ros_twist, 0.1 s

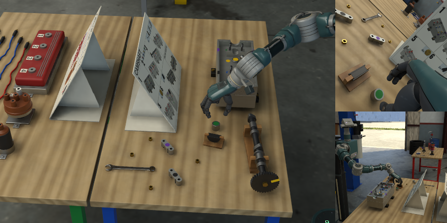R 657 -57 77, 0 0 -100, 99 13 0, 46, tips 15 16 124, 24 77 125, 7 77 125, -10 40 66, -22 40 59. Base. Camera 743 1415 1308, 5 -77 -64, -100 -6 0

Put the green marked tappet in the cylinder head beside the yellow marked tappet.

twist: {linear: {x: 0.003, y: 0.001, z: -0.108}, angular: {x: 0.00, y: 0.00, z: 0.00}}
gripper: {position: 0.046}
thumb: {thumb_x: 0.000, thumb_y: 0.000, thumb_z: 0.000}
index: {index_x: 0.000, index_y: 0.000, index_z: 0.000}
middle: {middle_x: 0.000, middle_y: 0.000, middle_z: 0.000}
ring: {ring_x: 0.000, ring_y: 0.000, ring_z: 0.000}
little: {little_x: 0.000, little_y: 0.000, little_z: 0.000}
cmd_vel: {linear: {x: 0.000, y: 0.000}, angular: {z: 0.00}}
